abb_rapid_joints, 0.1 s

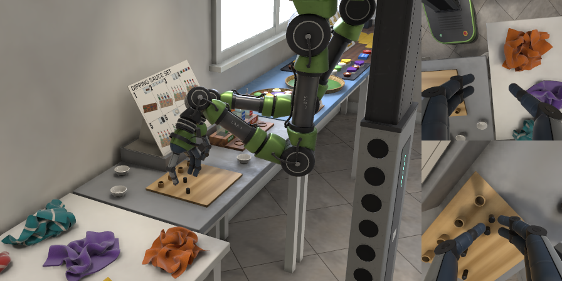R joints -24 18 79 17 -64 151, 572 25 64, -3 -4 -100, -65 -76 5, 20, tips 0 -19 145, 12 19 147, -12 18 146. L joints 20 -4 129 -35 -100 -134, 388 399 198, 0 0 -100, 17 99 0, 59, tips 0 38 145, 12 -38 146, -12 -38 146. Torso joints 693. Base. Camera -435 1652 968, 46 -79 -40, -87 -50 -1
T_ROB_R: MoveAbsJ [-23.9,17.6,79.2,17.0,-63.5,151.2], vmax, fine, tool0;
T_ROB_R: g_MoveTo 20.3;
T_ROB_R: Set_thumb [0.0,-19.2,145.3];
T_ROB_R: Set_index [11.5,18.6,146.5];
T_ROB_R: Set_middle [-11.5,17.8,146.5];
T_ROB_L: MoveAbsJ [20.1,-4.2,128.9,-34.6,-99.9,-133.6], vmax, fine, tool0;
T_ROB_L: g_MoveTo 58.9;
T_ROB_L: Set_thumb [0.0,38.4,145.5];
T_ROB_L: Set_index [11.5,-37.7,146.5];
T_ROB_L: Set_middle [-11.5,-37.7,146.5];
Set_torso [692.9];
Set_base [0.0,0.0,0.0];

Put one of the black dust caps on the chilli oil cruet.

T_ROB_R: MoveAbsJ [-24.0,17.9,77.2,17.5,-62.1,150.2], vmax, fine, tool0;
T_ROB_R: g_MoveTo 20.7;
T_ROB_R: Set_thumb [0.0,-19.5,145.0];
T_ROB_R: Set_index [11.5,19.4,146.3];
T_ROB_R: Set_middle [-11.5,18.2,146.6];
T_ROB_L: g_MoveTo 59.3;
T_ROB_L: Set_thumb [0.0,38.4,145.2];
T_ROB_L: Set_index [11.5,-38.0,146.6];
T_ROB_L: Set_middle [-11.5,-38.0,146.6];
